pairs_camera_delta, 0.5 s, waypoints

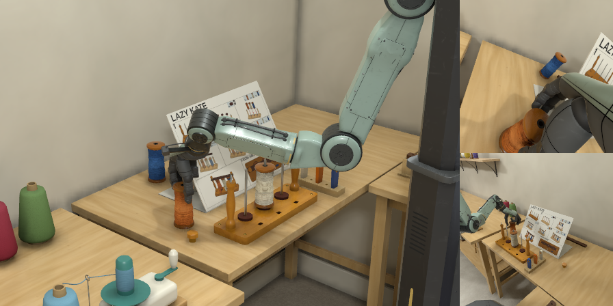R -127 101 2068, 0 92 39, -35 -37 86, 69, tips 19 12 149, 30 100 150, 8 100 150, -14 49 79. Base. Camera 1013, 1 -92 -39

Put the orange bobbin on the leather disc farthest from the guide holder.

position x=+0 y=+7 z=+3 rotation rx=+0.0 ry=-0.1 rz=+0.1 grip=-6 thumb thumb_x=+0 thumb_y=+4 thumb_z=+0 index index_x=+0 index_y=-3 index_z=+0 middle middle_x=+0 middle_y=-5 middle_z=+0 ring ring_x=+0 ring_y=+0 ring_z=+0 | base forward=+0 left=+0 turn_left=+0.0
